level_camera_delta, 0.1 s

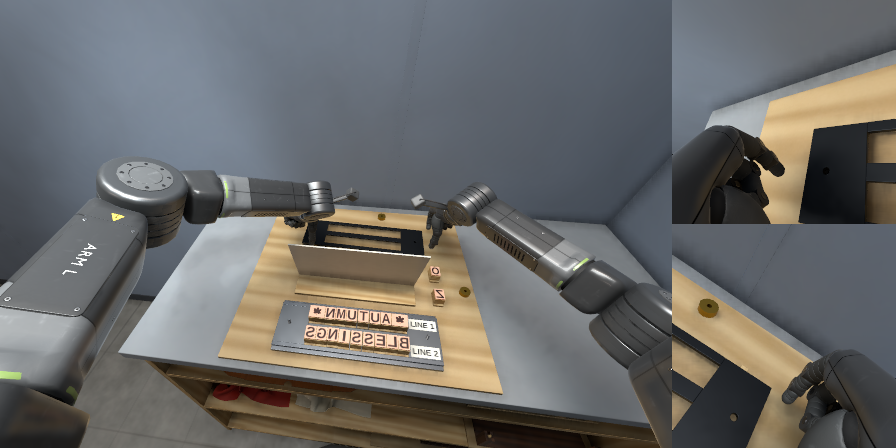R 264 540 542, -6 100 1, 15 0 99, 39, tips 15 10 124, 15 84 125, 6 43 74, -10 40 66, -22 39 60. L -87 545 559, -6 100 1, 46 4 -89, 46, tips 15 -5 125, 15 -88 125, 6 -44 74, -10 -40 66, -21 -39 60. Base. Head 7 42. Camera 1468, 0 68 74, 100 0 0

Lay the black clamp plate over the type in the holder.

R500517499500500500499t500500500i500500500m500500500r500500500l501501499 L501517499500500500499t500500500i500500500m500500500r500500500l501500499 B500500500
